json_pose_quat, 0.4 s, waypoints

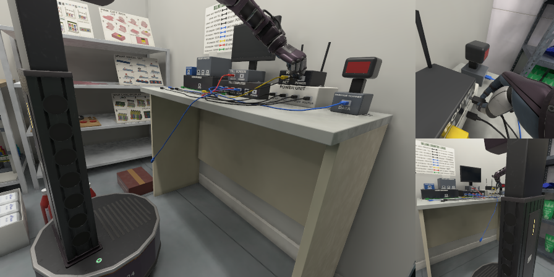R 528 -574 959, 48 -10 -87, -19 -98 0, 1, tips 12 29 104, 13 49 105, 6 38 52, -8 36 47, -18 35 43. Base. Camera -209 -838 939, 70 65 -31, 69 -72 6
{"arm": {"position": [0.528, -0.574, 0.959], "rotation": [0.026, 0.963, -0.092, 0.253], "gripper": 0.001, "thumb": [0.012, 0.029, 0.104], "index": [0.013, 0.049, 0.105], "middle": [0.006, 0.038, 0.052], "ring": [-0.008, 0.036, 0.047], "little": [-0.018, 0.035, 0.043]}, "base": [0.000, 0.000, 0.000]}

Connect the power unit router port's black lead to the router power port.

{"arm": {"position": [0.532, -0.574, 0.959], "rotation": [0.030, 0.961, -0.108, 0.252], "gripper": 0.000, "thumb": [0.014, 0.040, 0.100], "index": [0.015, 0.038, 0.101], "ring": [-0.008, 0.035, 0.047]}}
